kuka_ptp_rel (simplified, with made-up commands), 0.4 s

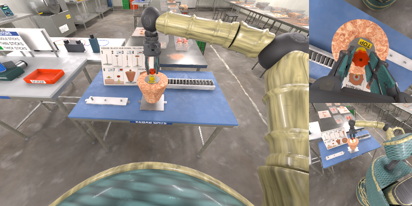R joints 106 20 90 94 106 95 -118, 712 84 969, -1 -1 -100, -21 98 0, 36. Torso joints 468. Base. Head 6 47. Camera 130 9 1316, 68 7 -73, 11 -99 0

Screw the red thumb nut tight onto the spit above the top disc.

PTP_REL {A1 -0.48, A2 0.21, A3 -0.15, A4 0.42, A5 -0.71, A6 -0.98, A7 0.06}
GRIP(26.2)
